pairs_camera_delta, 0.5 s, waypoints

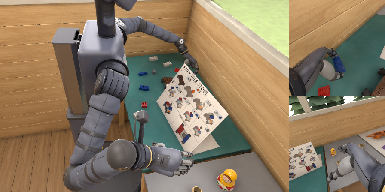R 87 173 684, 20 9 97, 94 27 -22, 96, tips 15 -12 123, 21 106 124, 4 106 125, -13 107 122, -28 104 102. L 316 -167 1526, -12 93 34, -98 -17 12, 57, tips 16 -13 124, 23 -86 125, 6 -85 125, -10 -42 56, -22 -42 51. Base. Camera 1723, 5 -74 -67

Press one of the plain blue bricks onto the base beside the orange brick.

R: position x=+0 y=+0 z=+0 thumb thumb_x=+0 thumb_y=+0 thumb_z=+0 | L: position x=-54 y=+2 z=-47 rotation rx=+0.7 ry=-5.6 rz=-4.7 grip=-15 thumb thumb_x=+3 thumb_y=-38 thumb_z=-10 index index_x=-1 index_y=+19 index_z=-2 middle middle_x=-1 middle_y=+21 middle_z=-5 ring ring_x=-1 ring_y=-2 ring_z=-1 little little_x=+0 little_y=+0 little_z=+0
